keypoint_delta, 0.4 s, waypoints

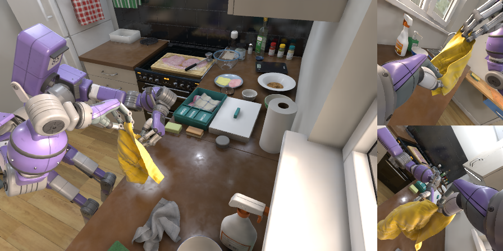R -216 423 484, 40 91 13, 31 -27 91, 0, tips 13 45 123, 22 49 125, 2 49 126, -12 47 122. L -211 559 554, -75 44 -49, -53 4 84, 0, tips 13 -44 124, 22 -50 125, 4 -49 126, -13 -47 122. Base. Camera 754, -3 66 75, 100 5 0

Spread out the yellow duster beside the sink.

R513500513487504486496505481t508535480i497476487m504486492r500500500 L505473525523526491526525493t507463478i496524487m501513493r500499499 B500500500
